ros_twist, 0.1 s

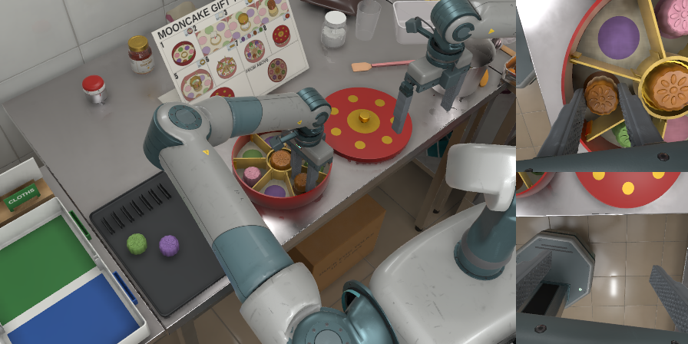R 440 -283 248, 0 0 -100, 0 -100 0, 128. L 541 -49 39, 0 0 -100, 99 16 0, 42. Camera -117 444 1159, 53 -29 -80, -49 -87 0

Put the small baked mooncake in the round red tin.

right_twist: {linear: {x: 0.000, y: 0.000, z: 0.000}, angular: {x: 0.00, y: 0.00, z: 0.00}}
right_gripper: {position: 0.128}
left_twist: {linear: {x: 0.002, y: 0.001, z: -0.025}, angular: {x: 0.00, y: 0.00, z: 0.00}}
left_gripper: {position: 0.038}
